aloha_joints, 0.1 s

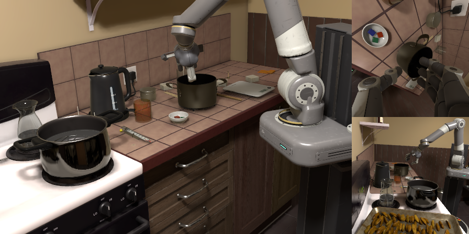R joints 15 11 -40 119 -56 45 65, 262 -503 1122, -24 -59 -77, -5 -79 62, 40, tips 0 -33 176, 30 30 178, 0 30 178, -30 30 178. Torso joints 784. Base. Camera 776 1063 1575, -26 -89 -37, -96 29 -5
[0.264, 0.195, -0.697, 2.079, -0.974, 0.787, 1.129, 0.26, 0.000, -0.033, 0.176, 0.030, 0.030, 0.178, 0.000, 0.030, 0.178, -0.030, 0.030, 0.178, 0.784, 0.000, 0.000, 0.000]

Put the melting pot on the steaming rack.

[0.298, 0.221, -0.743, 2.105, -0.974, 0.684, 1.295, 0.27, 0.000, -0.033, 0.176, 0.030, 0.031, 0.179, 0.000, 0.031, 0.178, -0.030, 0.031, 0.179, 0.784, 0.000, 0.000, 0.000]
